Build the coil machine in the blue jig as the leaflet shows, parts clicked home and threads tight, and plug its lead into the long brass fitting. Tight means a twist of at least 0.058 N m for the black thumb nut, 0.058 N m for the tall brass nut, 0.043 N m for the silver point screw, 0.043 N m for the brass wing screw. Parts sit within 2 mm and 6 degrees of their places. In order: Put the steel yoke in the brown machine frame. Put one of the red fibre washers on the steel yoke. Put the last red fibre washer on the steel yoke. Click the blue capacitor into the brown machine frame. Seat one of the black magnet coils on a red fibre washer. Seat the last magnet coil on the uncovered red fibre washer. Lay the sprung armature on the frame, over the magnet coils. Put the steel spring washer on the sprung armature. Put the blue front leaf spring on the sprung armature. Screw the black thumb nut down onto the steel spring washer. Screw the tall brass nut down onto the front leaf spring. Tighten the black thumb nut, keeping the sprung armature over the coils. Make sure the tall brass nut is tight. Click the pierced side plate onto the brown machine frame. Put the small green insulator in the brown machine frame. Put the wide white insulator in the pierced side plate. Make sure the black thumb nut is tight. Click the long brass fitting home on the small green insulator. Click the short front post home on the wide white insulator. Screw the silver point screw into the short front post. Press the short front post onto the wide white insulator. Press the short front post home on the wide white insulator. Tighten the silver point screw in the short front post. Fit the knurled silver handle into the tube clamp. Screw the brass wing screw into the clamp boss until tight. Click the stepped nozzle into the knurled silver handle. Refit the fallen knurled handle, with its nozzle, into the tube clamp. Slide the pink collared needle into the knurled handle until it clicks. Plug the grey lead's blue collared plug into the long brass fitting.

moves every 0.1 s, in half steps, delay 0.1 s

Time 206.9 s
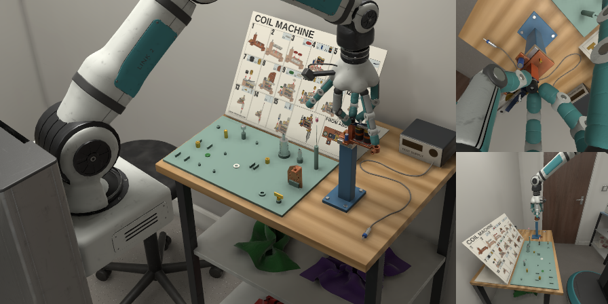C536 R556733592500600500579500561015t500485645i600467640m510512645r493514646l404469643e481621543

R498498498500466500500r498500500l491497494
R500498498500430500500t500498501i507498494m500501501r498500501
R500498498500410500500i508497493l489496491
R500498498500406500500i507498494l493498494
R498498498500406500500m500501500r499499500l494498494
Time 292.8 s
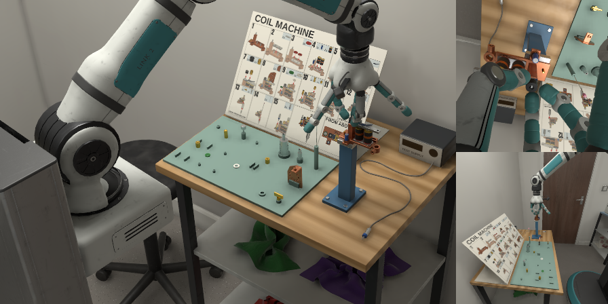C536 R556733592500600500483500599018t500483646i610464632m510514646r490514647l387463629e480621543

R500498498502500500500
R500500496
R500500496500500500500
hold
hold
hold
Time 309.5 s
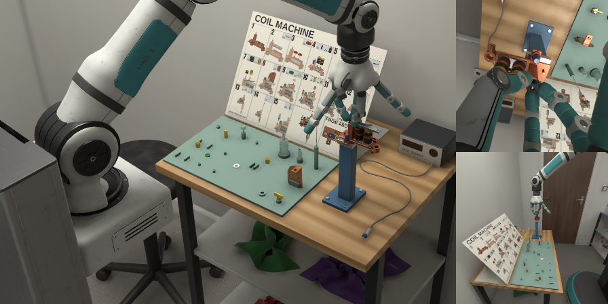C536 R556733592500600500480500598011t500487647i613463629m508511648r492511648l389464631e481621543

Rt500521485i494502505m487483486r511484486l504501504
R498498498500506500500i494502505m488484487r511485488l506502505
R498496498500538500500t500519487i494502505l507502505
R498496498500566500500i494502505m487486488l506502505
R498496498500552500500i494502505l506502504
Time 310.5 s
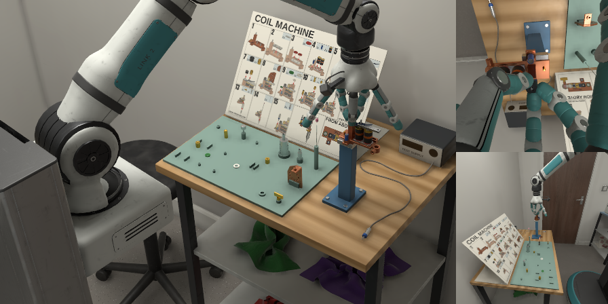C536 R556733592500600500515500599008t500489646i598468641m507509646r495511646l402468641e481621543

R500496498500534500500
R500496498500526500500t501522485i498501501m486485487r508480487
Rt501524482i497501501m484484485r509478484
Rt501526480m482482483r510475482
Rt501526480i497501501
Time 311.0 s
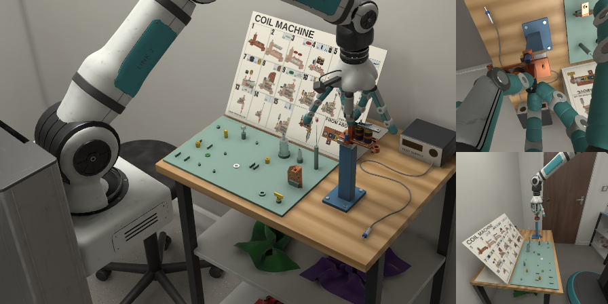C536 R556733592500600500531500595007t500489645i591470644m508508646r496511646l406469644e480621543

R502496498500504500500t501526480i498501501r509475482
R502496496500520500500t501526480
R502496496502534500500
R500496496502526500500
R500496498500512500500t501526480m481484483r506474482
hold
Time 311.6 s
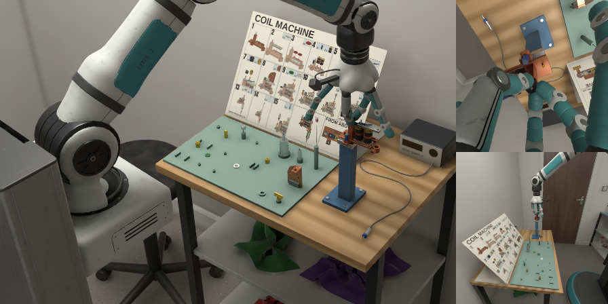C536 R556733592500600500546500589007t500489645i589471645m509507646r497512645l406469644e481621543

Rt501526480m480485483r505473482
R500496498500506500500t501526480
R500496498500542500500t502526480r504472482
R500496498500574500500t502526480
R500496498500558500500t502526480m479486483
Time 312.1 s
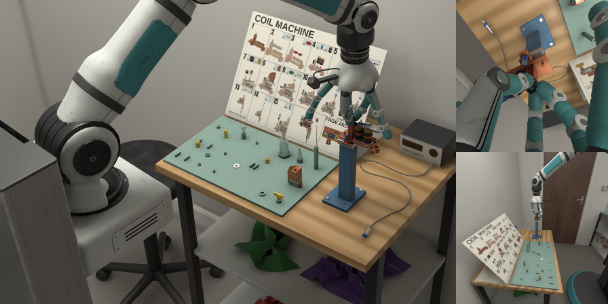C536 R556733592500600500558500582007t500489645i589471645m509507646r497512645l406469644e481621543

R498496498500524500500t502526480m475488483r507475482
Rt502526480r507474482
Rt502526480m474489483r507473481
Rt502520486m484489488r510481487l496499497
Rt501507496m496497497r504493496l499500499
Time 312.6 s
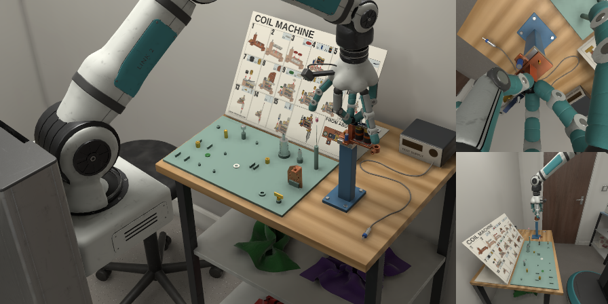C536 R555733592500600500577500564006t500490645i589471645m507505645r492510646l406469644e481621543

Rt500499500m504501501r502500499l499500500
Rt500499500r501500499
Rt500499500m502501500r500500499
Rm500501499r500500499
Rt500498500i504499498m501505500r498502500l496499498
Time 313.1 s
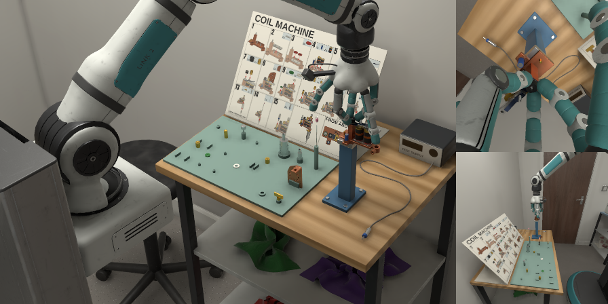C536 R556733592500600500577500564011t500487646i589471645m512506646r494513646l406470644e481621543

Rt500497499l497499498
Rm501505500r498501500
Rt500499500i505498497m500502500l496498497
R498500498500494500500i511496493m499502501r499500501l494498496
R498498498502464500500t500499501i515495490m498502501r498500501l490496493
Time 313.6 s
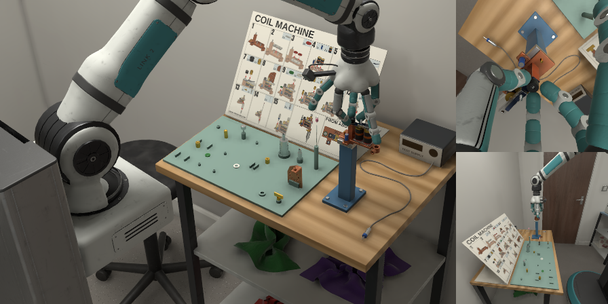C536 R556733592500600500577500564017t500484645i594470643m513511645r492514646l404469643e481621543

R500498498502432500500i514495490m498502501l487496489
R500498498500416500500i509497493r499500500
R498498498500412500500i506498495m499501500
R498498498500412500500l494498495
R500498498500418498500l494498495
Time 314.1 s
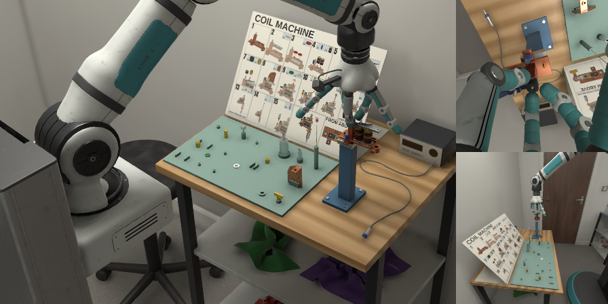C536 R556733592500600500521500598019t500483646i611464630m511514647r490514647l394466635e481621543

R500498498500448500500l494498495
hold
R498498498500498500500
Rl498499498
Rt500501500m499499500r501498500
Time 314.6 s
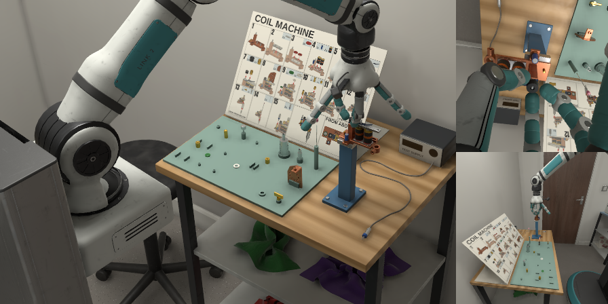C536 R556733592500600500490500599019t500483646i613463629m511514647r490514647l389464631e481621543

Rt500504500m497496500r503496500
Rr503496500
Rt500504500m497496500r503495500
Rt500504500m496496499r503495499
Rt500505497m496495497r504495497
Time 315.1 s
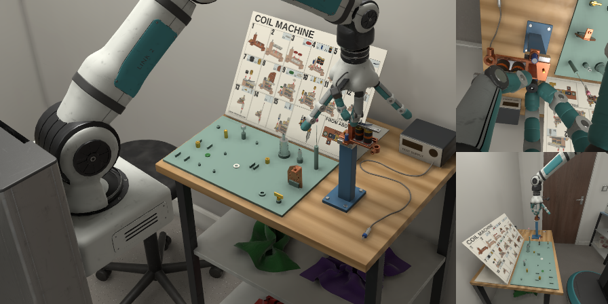C536 R556733592500600500490500599011t500486647i613463629m508511647r492511648l387463629e481621543

Rt500516489i497501502m490487490r510487489l503501503
Rt500526480i494502505m485480482r515480481l506502505
R500498496500504500500t500527479i494502505m484479481r516478480l508503507
R500498496500528500500i494502505r514479482
R498496496500548500500i494502505l506502505
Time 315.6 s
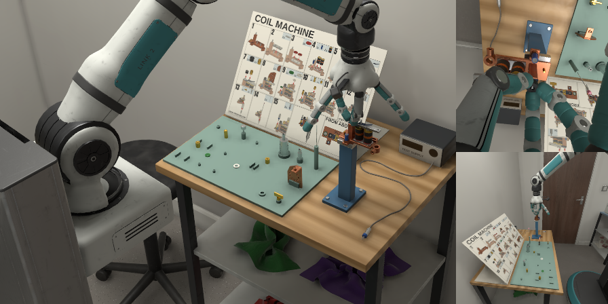C536 R556733592500600500493500600007t500489645i607465634m507510646r495509646l394465635e481621543

R498496496500536500500i494502505m485479481l506502505
R498496498500514500500t500523483i494502504m486481483r510480484l506502504
Rt500525481i494502504m485480482r511477482l503501502
Rt500523483i494502504m486483484r509478484l502500501
Rt500518488i494502504m489487489r505482489l504501502
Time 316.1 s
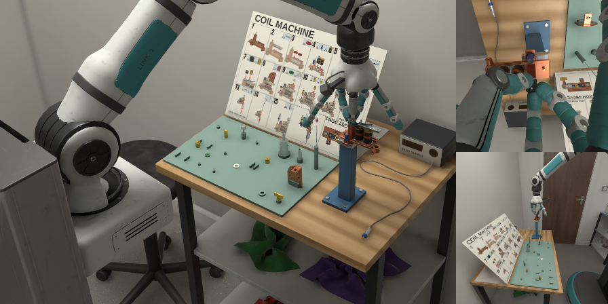C536 R556733592500600500514500599007t500489645i598468641m508508646r496511646l401468640e481621543

hold
R500496496500516500500i498501501l504501502
R500496496500542500500l504501502
R500496496500544498500t500519487m488486488r507481487l504501502
R500496496500524498500t501522484i499500500m486484486r507478485
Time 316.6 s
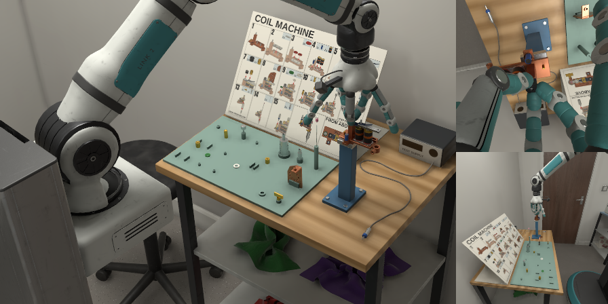C536 R556733592500600500535500594007t500488645i594470643m509508646r496511646l407469644e481621543

Rt501524482m484483484r508476483l503501501
Rt501525481i498500501m483482483r508475482
Rt501525481i497501501l502501501
R500496496500516500500t501525481m482483483r508474482
R500496496500542500500
R500496496500544500500
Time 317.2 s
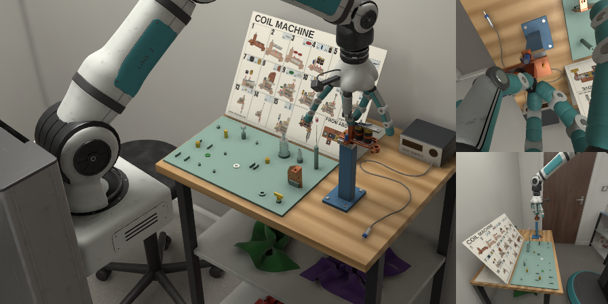C536 R556733592501600500545500589007t500489645i590471645m509507646r496511646l411471645e481621543

R498496498500524500500
R498496498t501525481m479485482
Rt501525481m478486482r509476482
Rt501525481
R498496498502516500500t501525481m477486482
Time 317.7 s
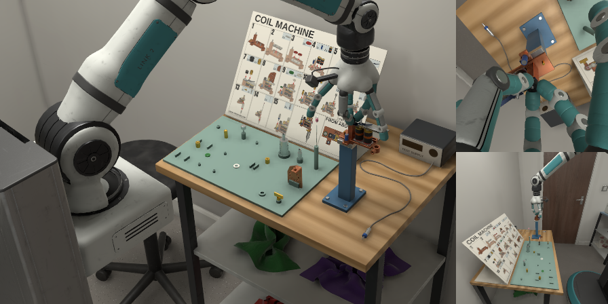C536 R556733592500600500559500581007t500489645i589471645m510506646r494509646l411471645e481621543

R498496498502542500500t502525481
R498496498500546500500t502525481
R498496498500526500500t502525481m476487482
Rt502525481m475488482r507474482
Rt502525481m475489483r507473481
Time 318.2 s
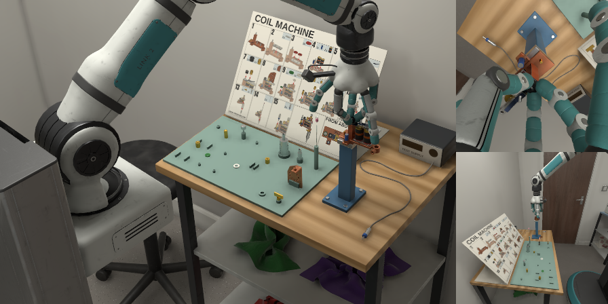C536 R556733592500600500577500564006t500489645i589471645m508505645r494511646l411471645e480621543

Rt502524481m478490484r510473480
Rt501513491m491493493r506486491
Rt500499500m501500500r501500500
Rr501500500
Rm500501500r500501500
Rt500500499m499501499r499500499
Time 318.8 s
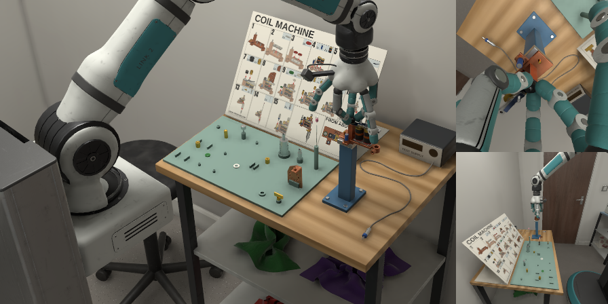C536 R556733592501600500577499564010t500487645i589471645m511506645r494512647l411471645e480621543

Rt500500499m499501499r498500499
Rt500498499m499502499r498501499
Rr498501500
Rt500499500m498502499
R500498498t500501500
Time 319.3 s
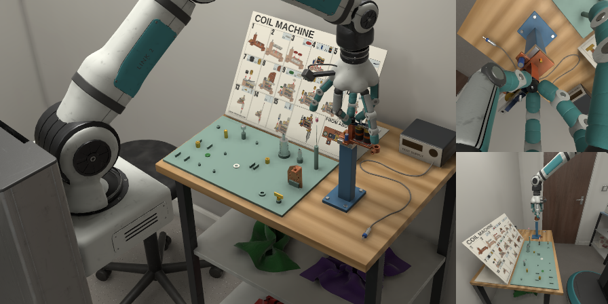C536 R556733592500600500577500564014t500485644i589471645m512508645r492514646l411471645e480621543

R500498498500510500500
R500498498500526500500m498500499
R498498498500528500500t500501500
R498498498500516500500m498499499
hold
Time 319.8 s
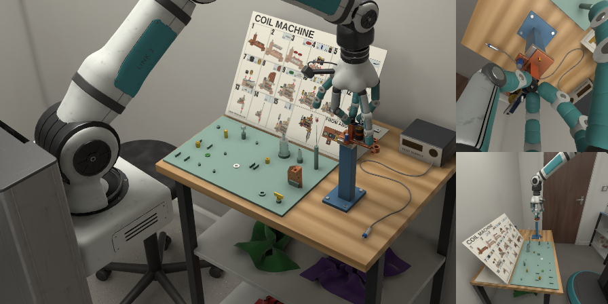C536 R556733592500600500586500551014t500486645i589471645m510510644r491514646l411471645e480621543

Rt500501500m499498500
hold
R500498498500502500500
R500498498500508500500m499498499
R500498498500510500500
Rm499498499
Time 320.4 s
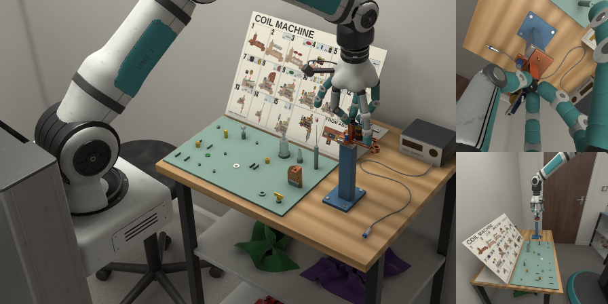C536 R556733592500600500588500547013t500486645i589471645m510509645r491514646l411471645e481621543

R498498496500502500500
hold
Rt500502499
hold
hold
R500500498m499498499
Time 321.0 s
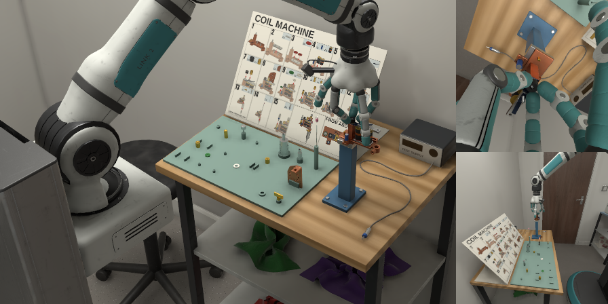C536 R556733592500600500589500546013t500487645i589471645m511509645r491514646l411471645e480621543

Rt500501499
hold
Rm498497498r500499500
hold
Rt500500499m499498498r500501500
R498496496t500499500m500499499
R498492496r499502501
Rr499501500
Rm499499499
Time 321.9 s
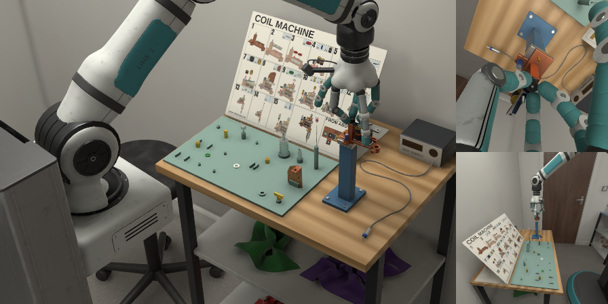C536 R556732592500600500589500546014t500486644i589471645m511508644r491515646l411471645e480621543

Rm499500499
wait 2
Rt500495501i509497495m502506501r497503500l491497495
Rt500494501i513496492m502509502l487496492
Rt500494502i513496492r497503501l484495490
Ri512496492m501505502l487496491
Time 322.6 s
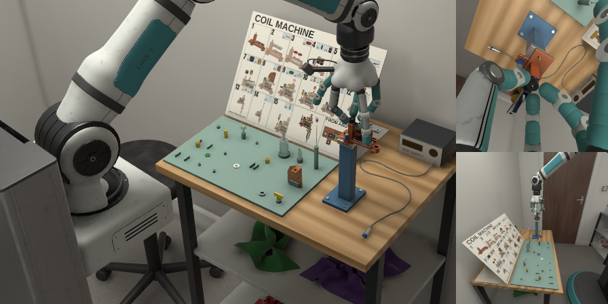C536 R556732592500600500589500546023t500481645i598468640m512514645r489517646l402468640e480621543

Rt500498501i509497494l490497492
Ri508498494r499500500l493498494
Ri506498495l495498496
hold
hold
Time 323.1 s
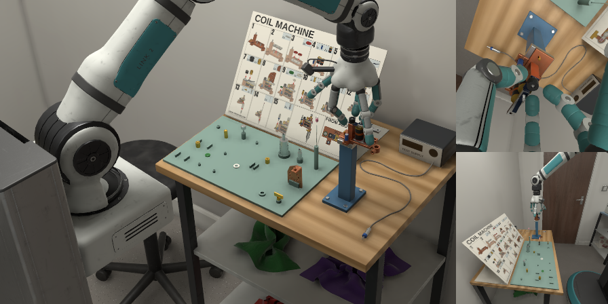C536 R556732592500600500589500546028t500478647i610464631m513518646r487518647l389464630e480621543

R500498498500504500500
R500498498500508500500
hold
Rl500500499
hold
